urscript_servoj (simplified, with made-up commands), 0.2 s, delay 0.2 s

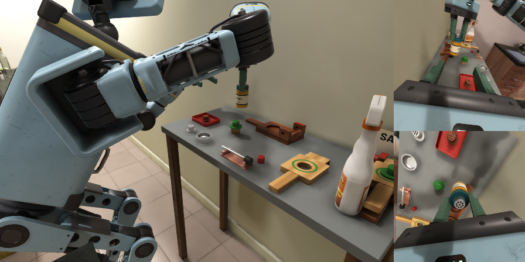R joints 143 19 -95 78 -74 94 101, 579 -88 155, 0 0 -100, 67 74 0, 41. L joints 67 4 4 108 82 -96 139, 534 93 142, 13 -97 -19, -99 -13 0, 68. Torso joints 273. Base. Camera 61 -754 366, 40 82 -42, 89 -46 -4
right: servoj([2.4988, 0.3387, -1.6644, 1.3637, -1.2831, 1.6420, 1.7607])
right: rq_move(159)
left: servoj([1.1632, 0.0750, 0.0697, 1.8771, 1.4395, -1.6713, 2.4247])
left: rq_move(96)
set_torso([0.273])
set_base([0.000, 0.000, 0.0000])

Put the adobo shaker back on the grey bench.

right: servoj([2.5233, 0.4848, -1.6936, 1.2988, -1.2948, 1.6903, 1.6085])
right: rq_move(180)
left: servoj([1.1612, 0.0750, 0.0695, 1.8761, 1.4391, -1.6709, 2.4224])
set_torso([0.274])
